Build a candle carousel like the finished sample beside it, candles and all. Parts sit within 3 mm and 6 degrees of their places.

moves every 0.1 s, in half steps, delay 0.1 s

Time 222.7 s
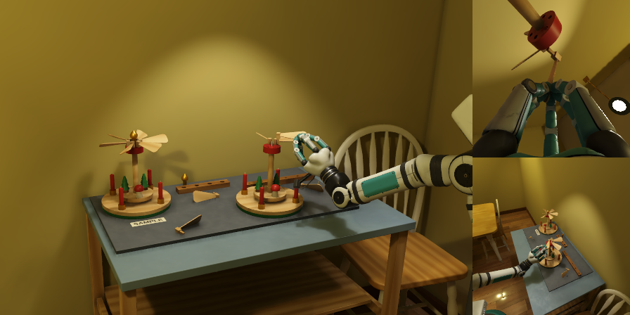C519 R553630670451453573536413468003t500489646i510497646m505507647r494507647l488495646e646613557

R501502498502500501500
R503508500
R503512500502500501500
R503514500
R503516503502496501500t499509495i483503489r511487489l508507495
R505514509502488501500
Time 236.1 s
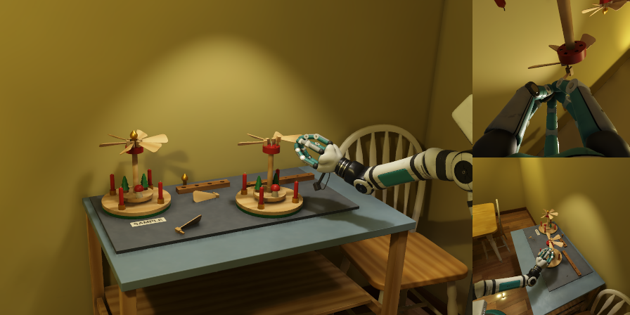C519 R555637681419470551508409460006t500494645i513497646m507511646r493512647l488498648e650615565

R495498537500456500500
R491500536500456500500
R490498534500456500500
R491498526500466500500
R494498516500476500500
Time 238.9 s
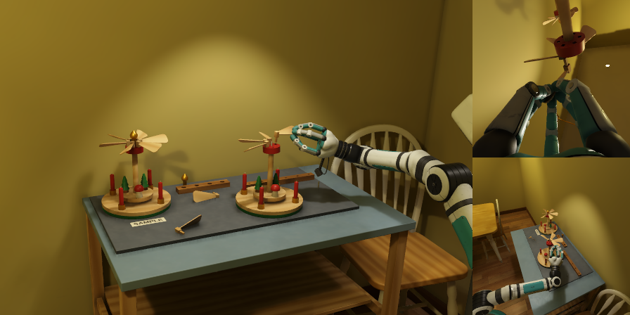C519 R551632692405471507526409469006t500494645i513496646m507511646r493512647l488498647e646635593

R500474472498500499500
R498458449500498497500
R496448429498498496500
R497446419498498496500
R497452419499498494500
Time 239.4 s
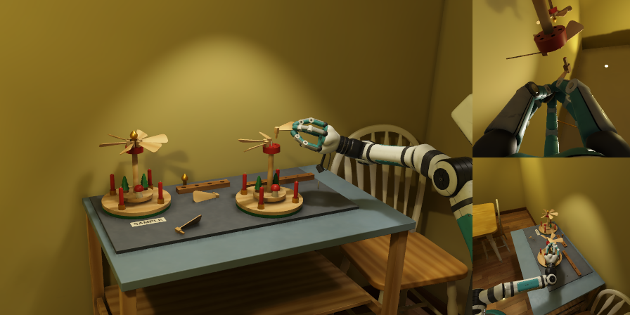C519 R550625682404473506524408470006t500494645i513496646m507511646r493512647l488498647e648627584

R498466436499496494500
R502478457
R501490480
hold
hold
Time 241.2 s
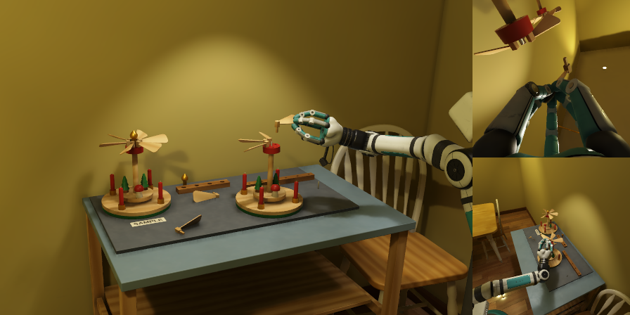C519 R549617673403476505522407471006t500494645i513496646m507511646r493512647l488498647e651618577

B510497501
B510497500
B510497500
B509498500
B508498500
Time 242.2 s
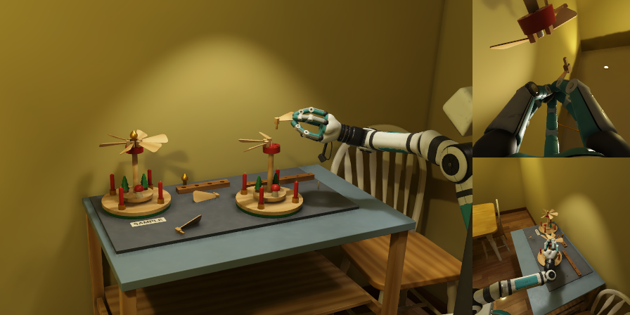C519 R550617682403476504522407471006t500494645i513496646m507511646r493512647l488498647e652618587

hold
hold
B501500500
B503499500
B506498501
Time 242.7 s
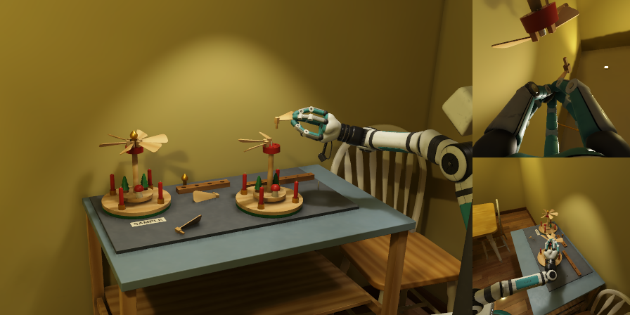C519 R550617683403476504522407471006t500494645i513496646m507511646r493512647l488498647e652618588

B507498501
B508498500
B509498500
B510497500
B509497500
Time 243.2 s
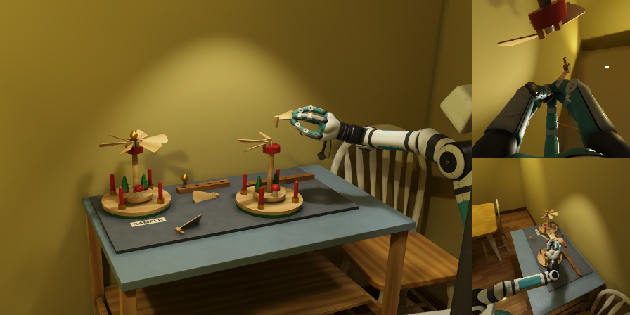C519 R550617687403476504522407471006t500494645i513496646m507511646r493512647l488498647e652618592

B508498500
B507498500
B506498500
B504499500
hold
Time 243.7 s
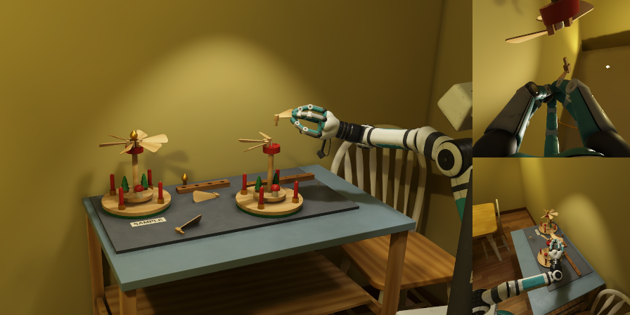C519 R550617692403476504522407471006t500494645i513496646m507511646r493512647l488498647e652618597

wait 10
Ri496502498
hold
hold
hold
R503512497499502502500
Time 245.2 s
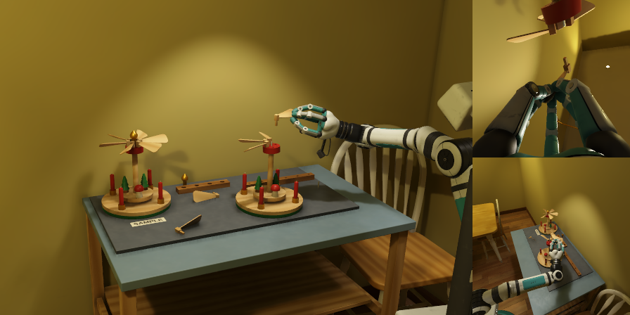C519 R550617692403476504522407471006t500494645i513496646m507511646r493512647l488498647e652618597

R502528494499506502500
R504548495499506502500
R507560498
R507552504500498500500
R506532505503494500500
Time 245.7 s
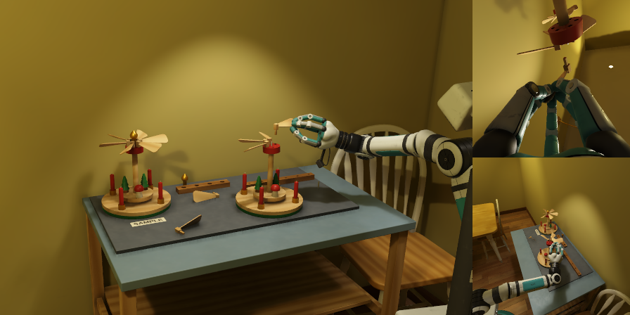C519 R551627692403475508522407472006t500494645i513496646m507511646r493512647l488498647e652618597

R504514501
R503502500501498498500
R503496497
hold
hold
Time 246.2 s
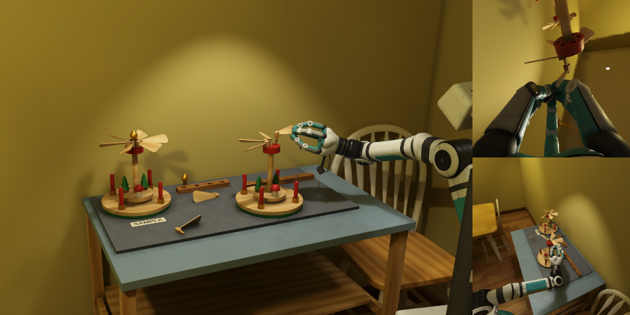C519 R551632693403476505522407471006t500494645i513496646m507511646r493512647l488498647e651620600

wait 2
R501500498
R501504498
R500508497
R500510497
R501514498
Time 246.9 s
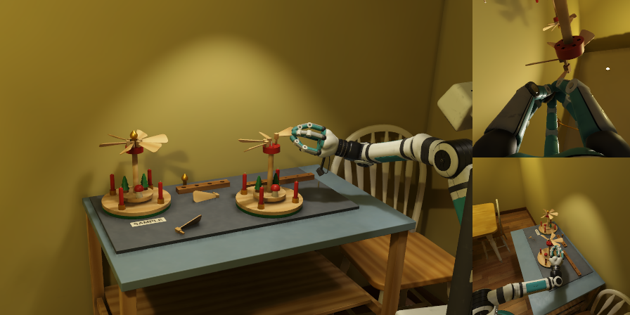C519 R551634692403476505522407471006t500494645i513496646m507511646r493512647l488498647e651620600

R503516500498500499500
R503512500
R503508497
R503504497
hold
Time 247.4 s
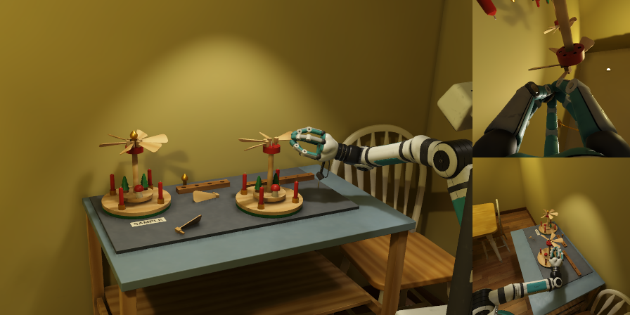C519 R551637692403476505521406472006t500494645i513496646m507511646r493512647l488498648e651621601

hold
hold
hold
hold
Rl504504497
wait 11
R503498500t500501499
R503500500t500493501i503499500m503502500r499500499l497501500
R503502500t500476502i516495501m511513501r490512500l481496501
R504502498t500467501i521494500m516520501r484519500l474494501
R503502497t500470500i525492500m515520501r484520500l472492500
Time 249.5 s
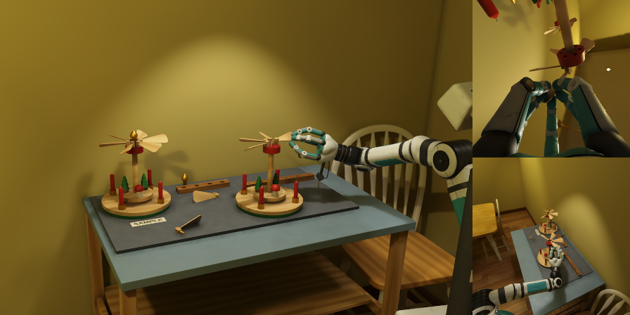C519 R551638693403476505521406472024t500480647i519494647m512516646r489517646l480496648e651621601

Rt500483499i517494500l482493499
R501498498r495507500l491495499
Rl498497499
R504498498
Rt500501500
R507498498l501500500
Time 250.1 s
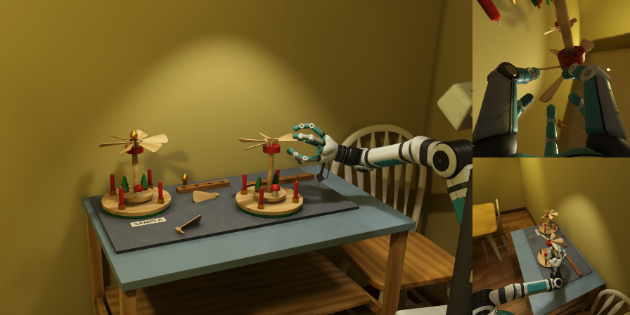C519 R551639692403476505521406472068t500457646i540487647m524533647r476533646l459488647e651621601

R513498497
R525498495
R534494487503502500500
R529476465505506497500t500500501i499500500l501499500
R519450440511510493500
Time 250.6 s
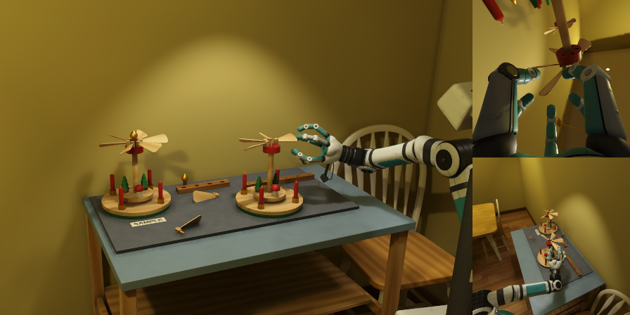C519 R555639691403476505521407471067t500458646i540487647m524533647r476533647l459488647e653619599

R508428424516518490500
R499418426523528488500
R495414459530538483500
R492418504535546480500
R495432556536550478500
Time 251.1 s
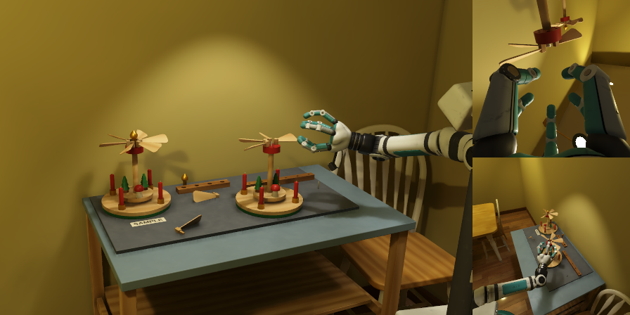C519 R556621676404484523503412452067t500458647i539487647m524533647r476534647l460487647e662609573

R497450591532550477500
R498480612525542479500
R494506617518534481500
R487534616511524486500
R478552609507516488500
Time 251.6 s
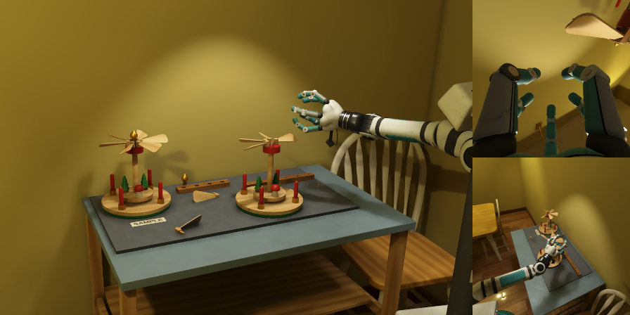C519 R555612701417492556464431437067t500458647i539487647m524533647r476534647l460487647e658610578

R470566599505510491500
R468568585502504494500
R476558563503502497500
R485538540501502498500
R494516516
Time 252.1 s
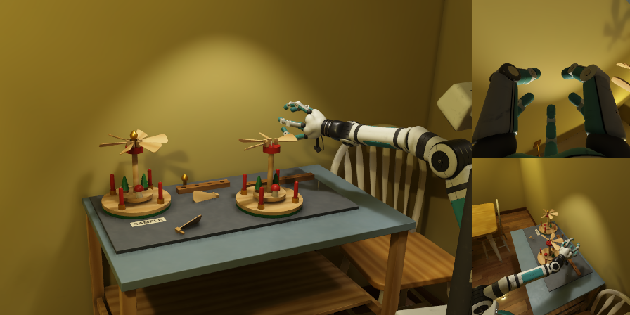C519 R548628725422496562454437437067t500458647i539487647m524533647r476534647l460487647e647620598

R499504504
hold
hold
hold
R503496497
R503488497e499492502
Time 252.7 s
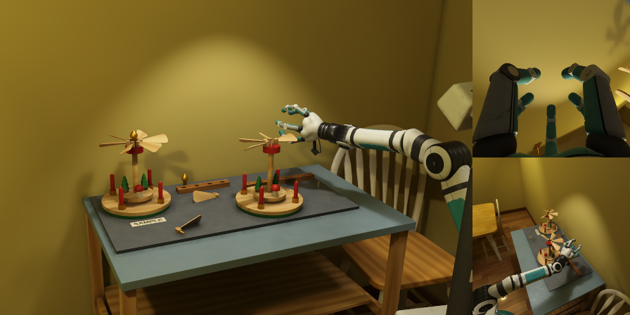C519 R547631728422496562453437438067t500458647i539487647m524533647r476534647l460487647e646622600

R503472497e499476502
R503456500e499464502
R503446500e499460502
R503448500e499460502
R503454497e499460502
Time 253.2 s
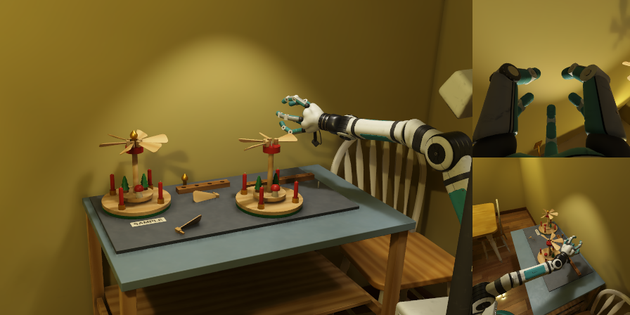C519 R547621728422496562453437438067t500458647i539487647m524533647r476534647l460487647e646615600

R503460497e499460502
R503462497e499460502
R501470498e497462503
hold
hold
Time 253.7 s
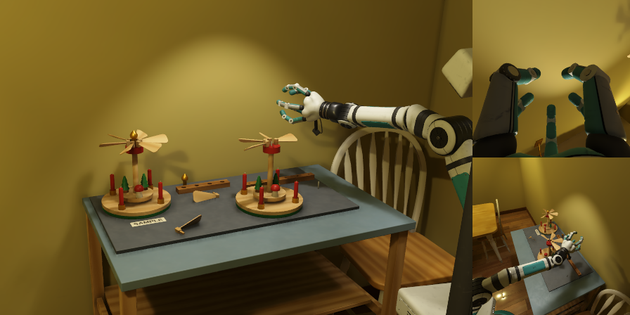C519 R546612728422496562453437438067t500458647i539487647m524533647r476534647l460487647e646604600

hold
R504494498
hold
B500501500
B502507500
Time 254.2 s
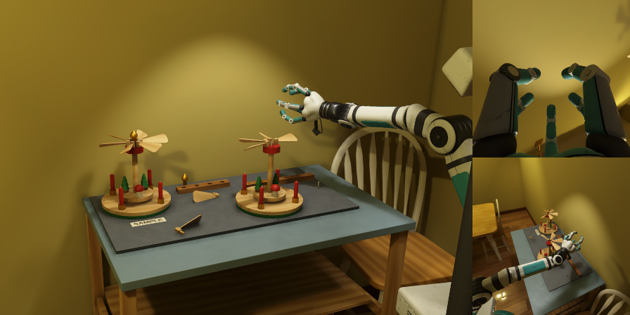C519 R547612728422496562453437438067t500458647i539487647m524533647r476534647l460487647e646603600

B505518500
B508531500
B510542500
B513551500
B515557500
